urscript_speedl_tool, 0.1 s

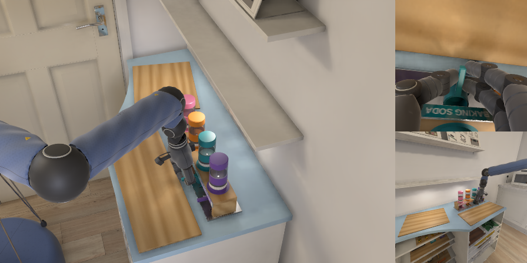R -50 1113 1024, 11 99 11, -42 -6 91, 4, tips 0 -14 176, 15 15 177, -15 11 178. Camera 1152, -1 66 75, 100 1 0

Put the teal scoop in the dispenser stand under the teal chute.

speedl(in_tool([-0.015, 0.004, -0.002, 0.00, 0.00, 0.00]), a=5)
rq_move(255)
set_thumb([0.000, 0.000, 0.000])
set_index([0.000, 0.000, 0.000])
set_middle([0.000, 0.000, 0.000])
